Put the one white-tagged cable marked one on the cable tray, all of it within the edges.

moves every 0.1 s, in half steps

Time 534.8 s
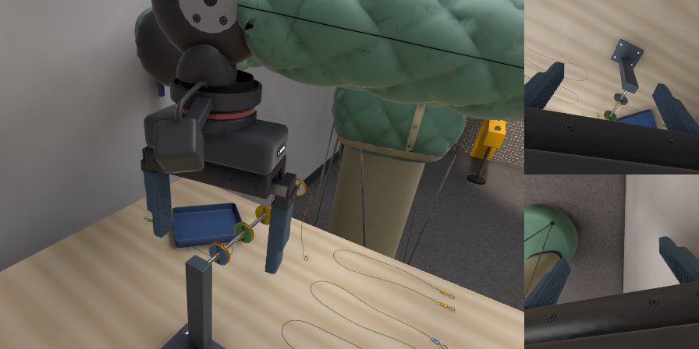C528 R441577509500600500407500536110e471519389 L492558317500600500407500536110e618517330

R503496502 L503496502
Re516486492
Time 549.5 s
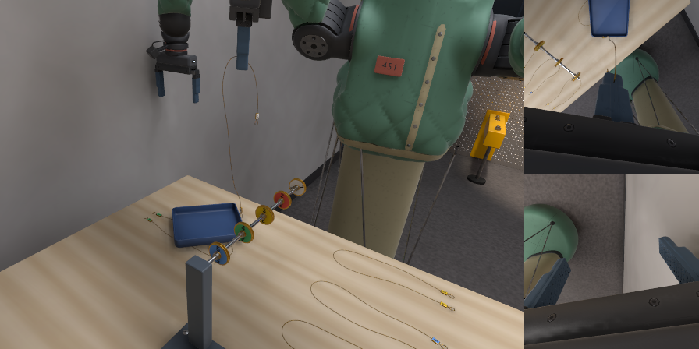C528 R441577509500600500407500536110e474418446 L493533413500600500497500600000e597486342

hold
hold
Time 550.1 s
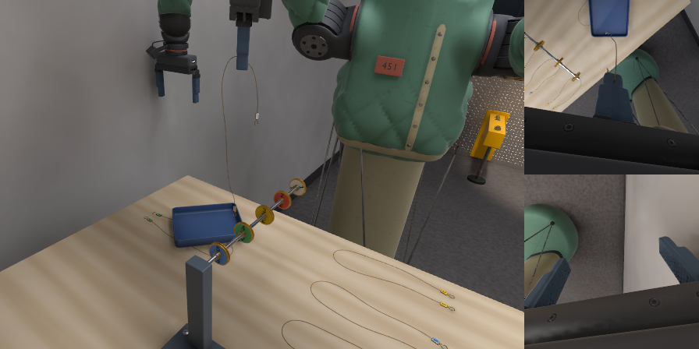C528 R441577509500600500407500536110e474418446 L493533413500600500497500600000e597486342

hold
hold
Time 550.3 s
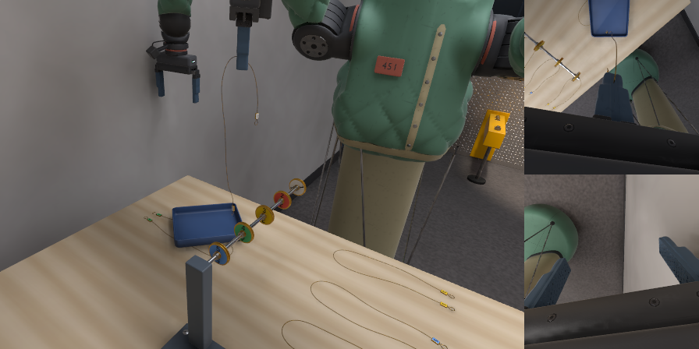C528 R441577509500600500407500536110e474418446 L493533413500600500497500600000e597486342

hold
hold
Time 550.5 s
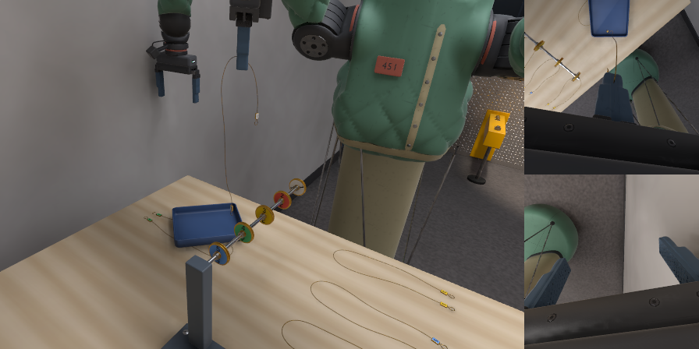C528 R441577509500600500407500536110e474418446 L493533413500600500497500600000e597486342

hold
hold
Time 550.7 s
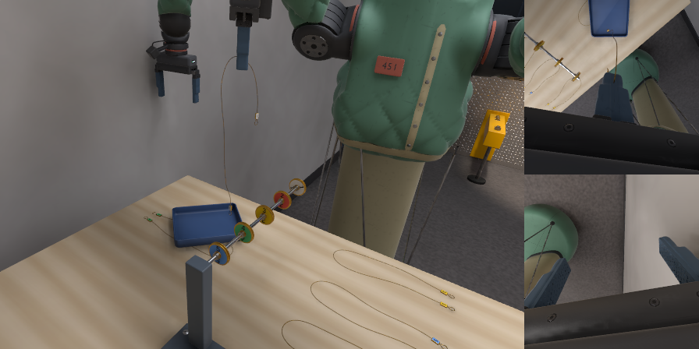C528 R441577509500600500407500536110e474418446 L493533413500600500497500600000e597486342

hold
hold
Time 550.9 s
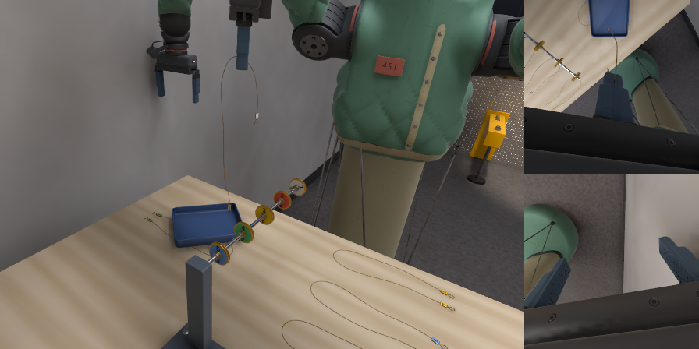C528 R441577509500600500407500536110e474418446 L493533413500600500497500600000e597486342

hold
hold
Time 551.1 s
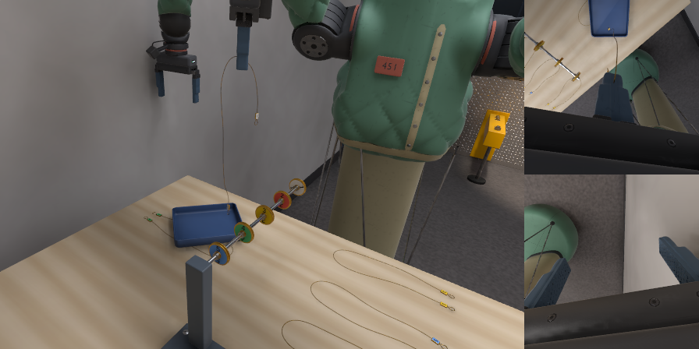C528 R441577509500600500407500536110e474418446 L493533413500600500497500600000e597486342

hold
hold
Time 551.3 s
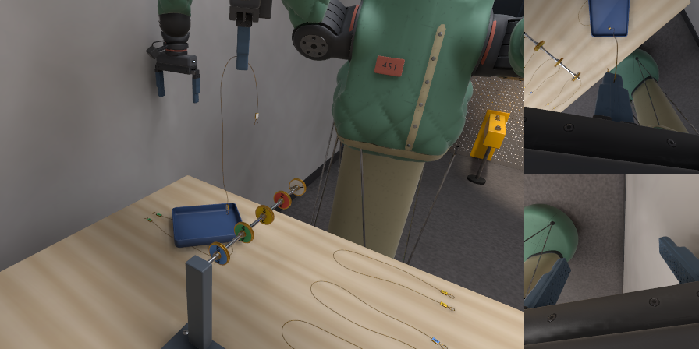C528 R441577509500600500407500536110e474418446 L493533413500600500497500600000e597486342

hold
hold
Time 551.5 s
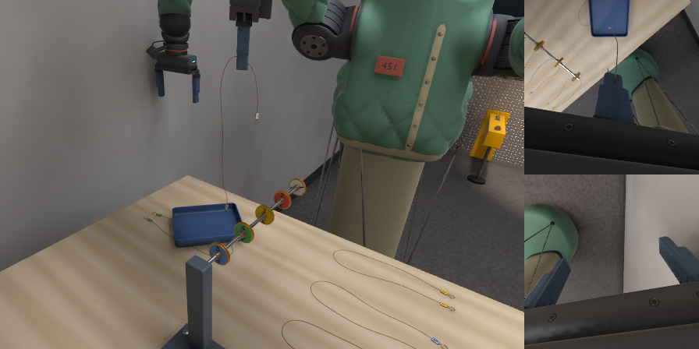C528 R441577509500600500407500536110e474418446 L493533413500600500497500600000e597486342

hold
hold
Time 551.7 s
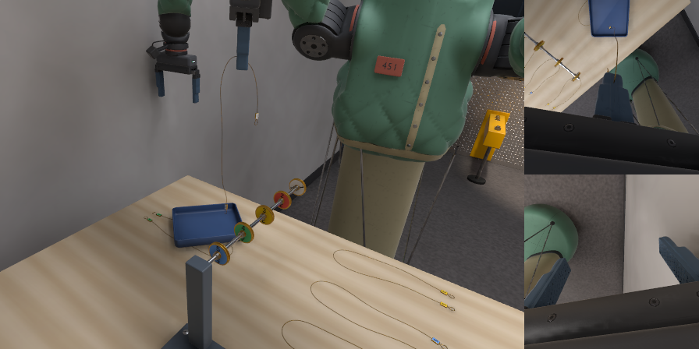C528 R441577509500600500407500536110e474418446 L493533413500600500497500600000e597486342

hold
hold
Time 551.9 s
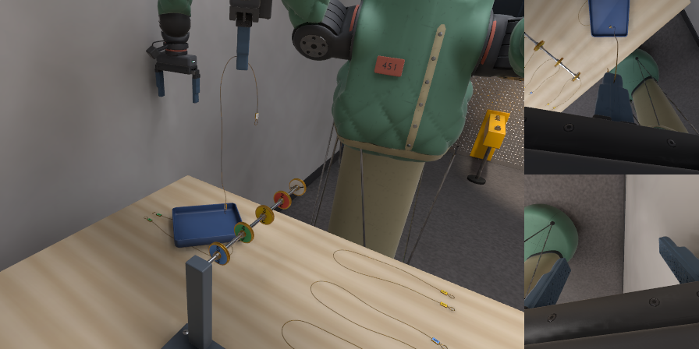C528 R441577509500600500407500536110e474418446 L493533413500600500497500600000e597486342

hold
hold
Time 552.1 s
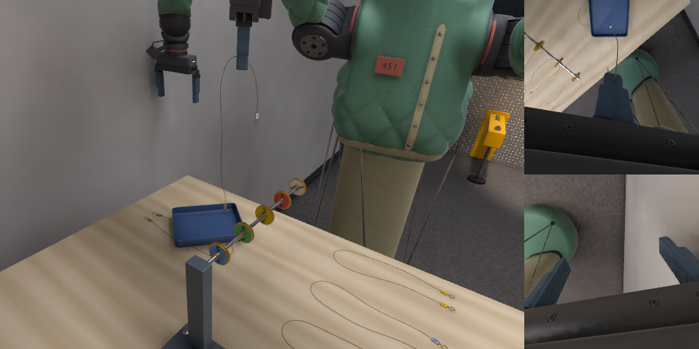C528 R441577509500600500407500536110e474418446 L493533413500600500497500600000e597486342

hold
hold
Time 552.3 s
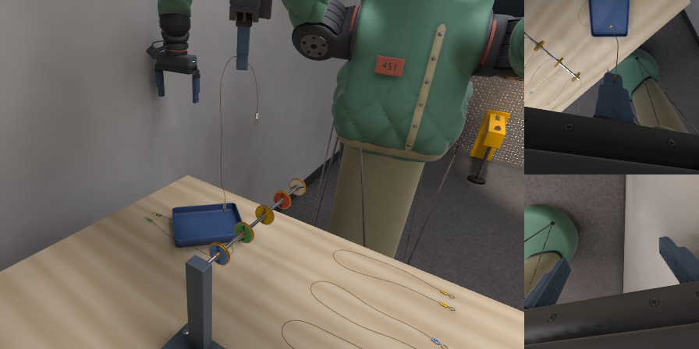C528 R441577509500600500407500536110e474418446 L493533413500600500497500600000e597486342

hold
hold
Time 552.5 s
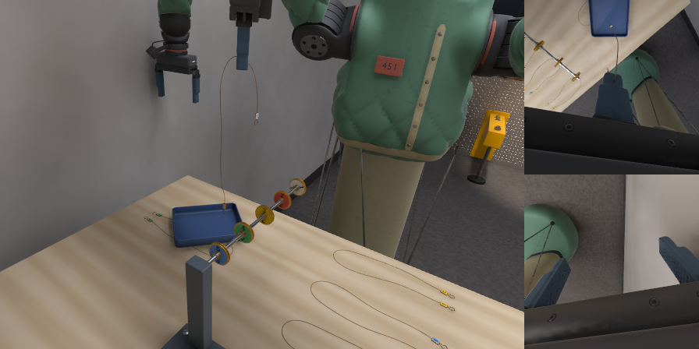C528 R441577509500600500407500536110e474418446 L493533413500600500497500600000e597486342

hold
hold
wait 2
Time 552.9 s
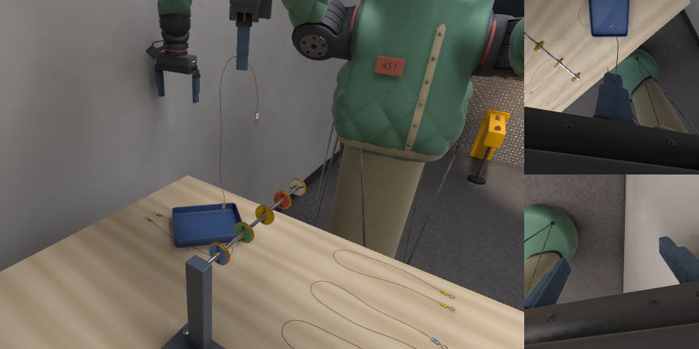C528 R441577509500600500407500536110e474418446 L493533413500600500497500600000e597486342

hold
hold
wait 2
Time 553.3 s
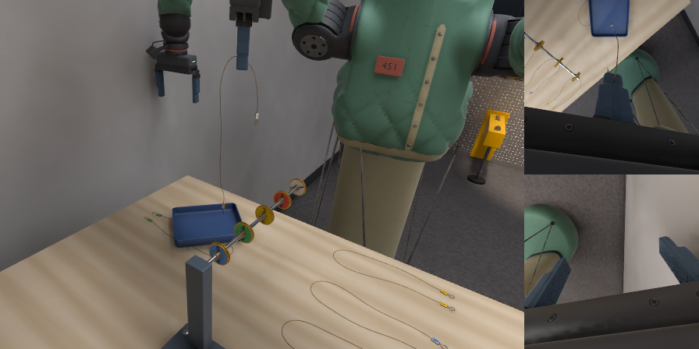C528 R441577509500600500407500536110e474418446 L493533413500600500497500600000e597486342

hold
L495502504
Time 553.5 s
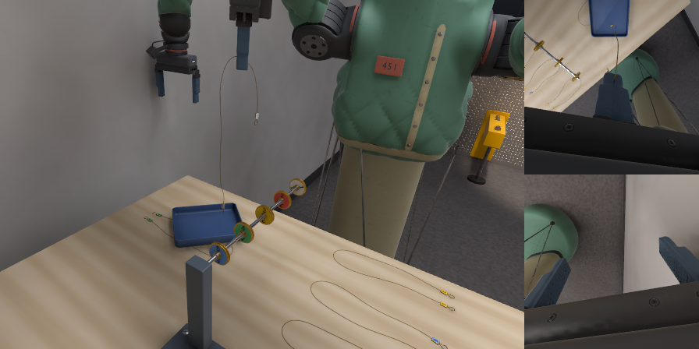C528 R441577509500600500407500536110e474418446 L493533413500600500497500600000e597486342

L485510503
L466522504
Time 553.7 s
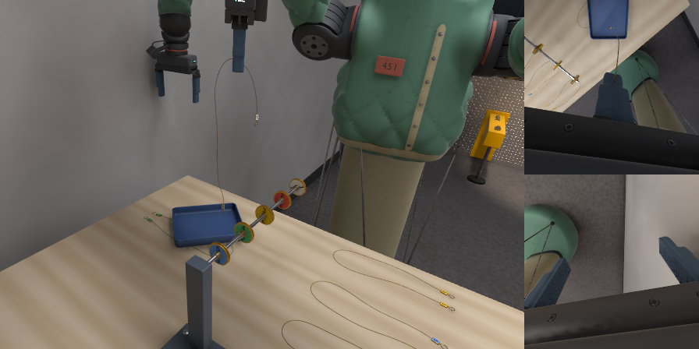C528 R441577509500600500407500536110e474418446 L490534413500600500497500600000e596487343

L449534506498500499500
L437544507
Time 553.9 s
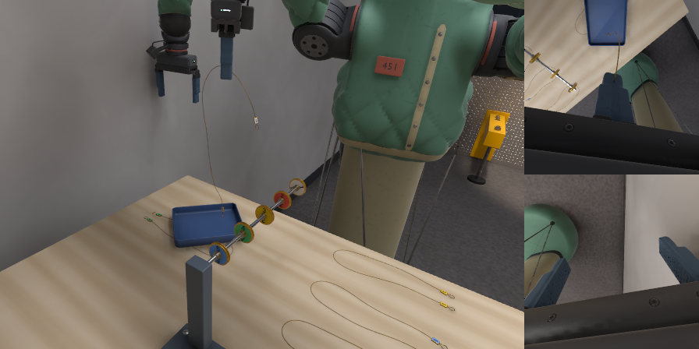C528 R441577509500600500407500536110e474418446 L484539414501600500497500600000e591489345

L434548507
L442548503499490502500
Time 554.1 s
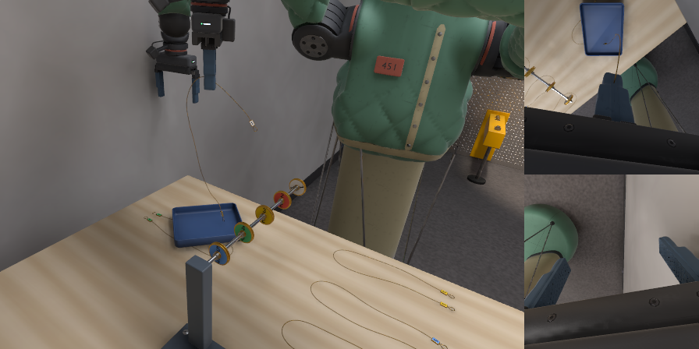C528 R441577509500600500407500536110e474418446 L476545414501600500496500600000e585492348

L456548498499476502500
L470548497502458501500e472522514
